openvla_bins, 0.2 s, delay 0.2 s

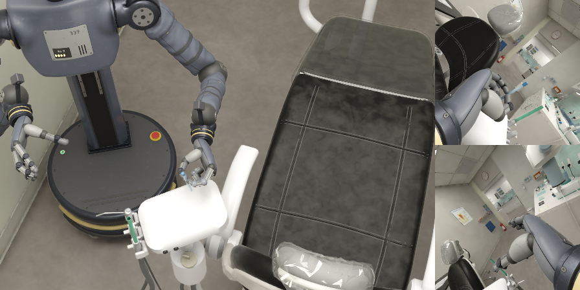R -414 26 1599, 85 50 -16, -47 60 -64, 96, tips 15 -12 123, 21 106 124, 4 106 125, -13 107 122, -28 104 102. L -85 100 1702, -65 69 -33, -76 -53 38, 0, tips 18 -38 106, 19 -54 108, 6 -45 63, -10 -43 56, -22 -42 51. Camera 2520, -3 -55 -84

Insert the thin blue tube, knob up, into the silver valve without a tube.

128 128 128 128 128 128 255 128 128 128 128 128 128 128 128 128 128 128 128 128 128 128 95 144 122 116 123 134 0 128 128 128 128 128 128 128 128 128 128 128 128 128 128 128
